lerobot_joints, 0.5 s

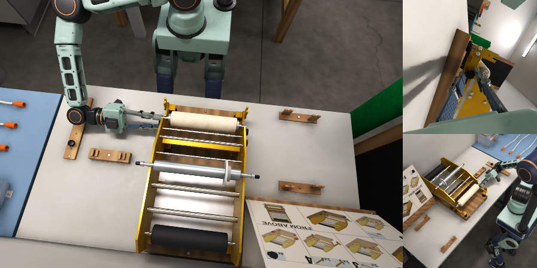R joints 80 92 53 87 4 84 -76, 398 -68 76, 0 100 0, -62 0 78, 29. Torso joints 398. Base. Camera 703 114 871, -33 -2 -94, -10 99 1
{"j1.pos": 80.4, "j2.pos": 92.4, "j3.pos": 53.1, "j4.pos": 86.7, "j5.pos": 3.7, "j6.pos": 84.1, "j7.pos": -75.7, "grip.pos": 21, "t1.pos": 398.1, "forward.pos": 0.0, "left.pos": 0.0, "turn_left.pos": 0.0}

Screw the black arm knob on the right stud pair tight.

{"j1.pos": 71.1, "j2.pos": 83.0, "j3.pos": 38.3, "j4.pos": 86.6, "j5.pos": 18.9, "j6.pos": 86.9, "j7.pos": -32.2, "grip.pos": 12, "t1.pos": 398.1, "forward.pos": 0.0, "left.pos": 0.0, "turn_left.pos": 0.0}
